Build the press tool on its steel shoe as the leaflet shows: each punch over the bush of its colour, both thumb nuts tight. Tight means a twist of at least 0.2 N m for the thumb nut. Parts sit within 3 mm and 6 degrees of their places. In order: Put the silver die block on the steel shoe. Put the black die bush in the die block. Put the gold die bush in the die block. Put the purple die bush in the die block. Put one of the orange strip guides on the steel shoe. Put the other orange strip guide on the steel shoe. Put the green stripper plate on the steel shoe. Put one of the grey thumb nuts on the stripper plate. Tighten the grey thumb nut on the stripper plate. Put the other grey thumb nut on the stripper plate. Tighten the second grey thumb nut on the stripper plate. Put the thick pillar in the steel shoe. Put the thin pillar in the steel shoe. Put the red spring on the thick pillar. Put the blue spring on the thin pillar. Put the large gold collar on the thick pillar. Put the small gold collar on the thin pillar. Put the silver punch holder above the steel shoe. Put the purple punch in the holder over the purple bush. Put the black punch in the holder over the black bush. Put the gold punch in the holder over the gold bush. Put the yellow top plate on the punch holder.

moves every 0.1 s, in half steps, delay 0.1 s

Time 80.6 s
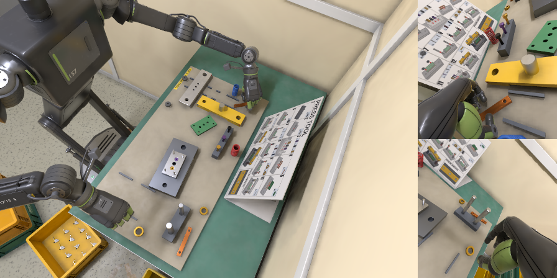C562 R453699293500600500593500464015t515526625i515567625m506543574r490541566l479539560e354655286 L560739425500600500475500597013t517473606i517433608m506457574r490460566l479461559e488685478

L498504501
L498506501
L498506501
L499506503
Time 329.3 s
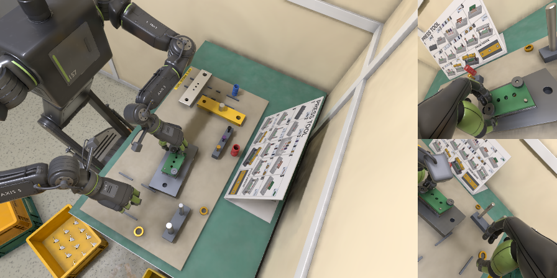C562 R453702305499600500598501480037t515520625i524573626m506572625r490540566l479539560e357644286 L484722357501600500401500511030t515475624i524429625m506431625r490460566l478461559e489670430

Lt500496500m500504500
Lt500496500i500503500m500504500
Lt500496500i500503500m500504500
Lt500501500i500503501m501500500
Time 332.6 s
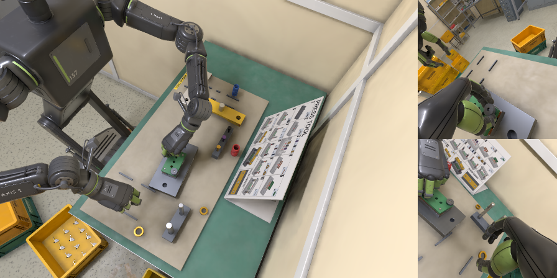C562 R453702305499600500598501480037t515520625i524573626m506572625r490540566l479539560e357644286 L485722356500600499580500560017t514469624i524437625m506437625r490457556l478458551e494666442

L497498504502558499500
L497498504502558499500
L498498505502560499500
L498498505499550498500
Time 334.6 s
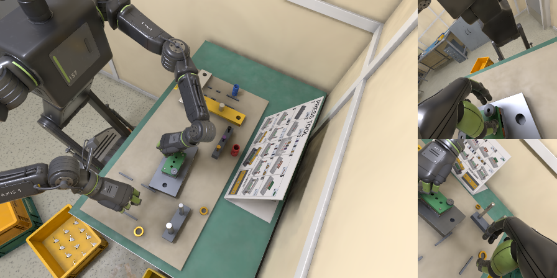C562 R453702305499600500598501480037t515520625i524573626m506572625r490540566l479539560e357644286 L485722356500600500600500493037t515480624i523428625m506428625r490459562l478460556e485664420

L500498504500422500500r500500502e538508582
L498498505498412501500r500500502l500500502e536510591
L497496504498408501500r500501503l501500502e529502590
L496496502498408501500e524490580
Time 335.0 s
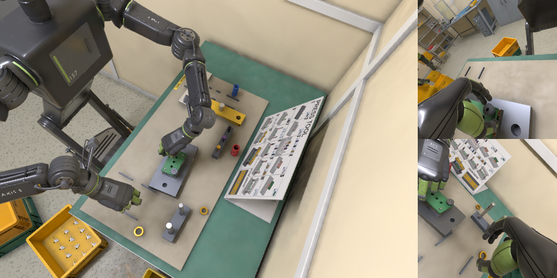C562 R453702305499600500598501480037t515520625i524573626m506572625r490540566l479539560e357644286 L485722357500600501589499545036t515479624i523428625m506428625r490459564l478460558e493665437

L497500504500410500500
L499498503499416498500
L499496503497426499500
L497496504498432501500
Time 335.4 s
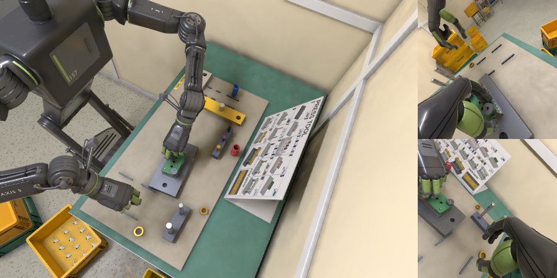C562 R453702305499600500598501480037t515520625i524573626m506572625r490540566l479539560e357644286 L485722357501600501542499591036t515479624i523428625m506428625r490460566l479461559e497661452

L497498504498432501500e503486510
L496498502498434501500
L499500503500432500500
L498498501500422500500
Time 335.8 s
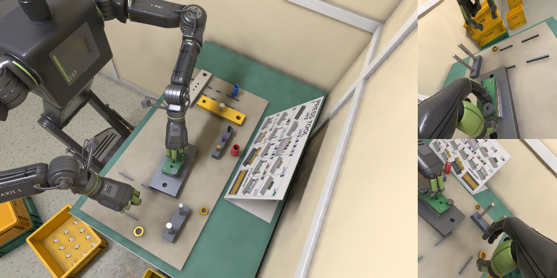C562 R453702305499600500598501480037t515520625i524573626m506572625r490540566l479539560e357644286 L484722357500600500492500600036t515479624i523428625m506428625r490460566l479461559e498657455

L500498500500412500500
L500498500500408500500
L500496500499406498500e482520433
L498498501499406498500e477516422
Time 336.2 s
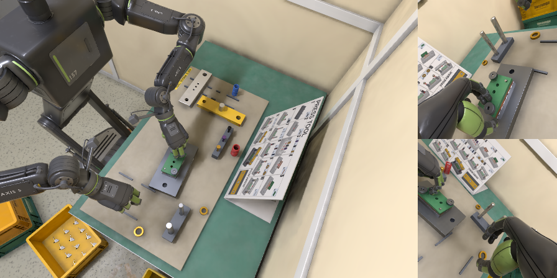C562 R453702305499600500598501480037t515520625i524573626m506572625r490540566l479539560e357644286 L484722357499600500435499576036t515479624i523428625m506428625r490460566l479461559e496663448

L498498501502412499500
L499498503503428501500
L500498504502450499500
L498500505502474499500
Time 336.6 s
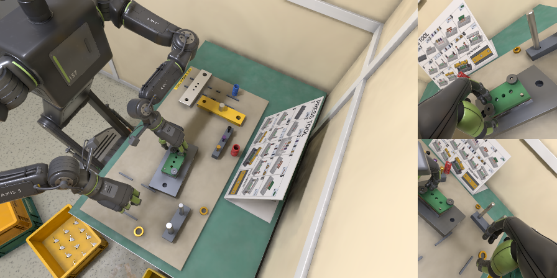C562 R453702305499600500598501480037t515520625i524573626m506572625r490540566l479539560e357644286 L484722357500600499403500522036t515479624i523428625m506428625r490460566l479461559e491667433

hold
hold
hold
Lt500495500i500503500m500504500
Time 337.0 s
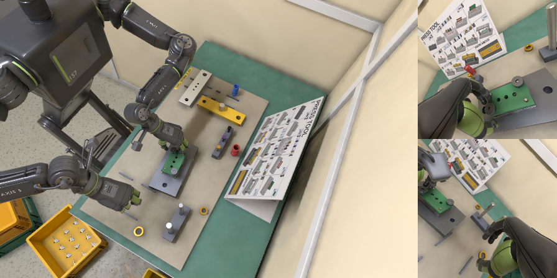C562 R453702305499600500598501480037t515520625i524573626m506572625r490540566l479539560e357644286 L484722357500600500401500511036t515479624i523428625m506428625r490460566l479461559e489668431

hold
Lt500495500i500503500m500504500
L501498502t500495500i500503500m500504500
Lt500496500i501503500m500504500
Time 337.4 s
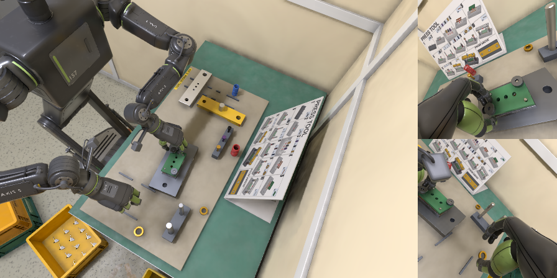C562 R453702305499600500598501480037t515520625i524573626m506572625r490540566l479539560e357644286 L484722357500600500401500511027t515474624i523431625m506432625r490460566l479461559e489668431

Lt500496500i501503500m500504500
Lt500501500i500503501m500504501
Lt500501500i500504501m500504501
Li500505500m500499500
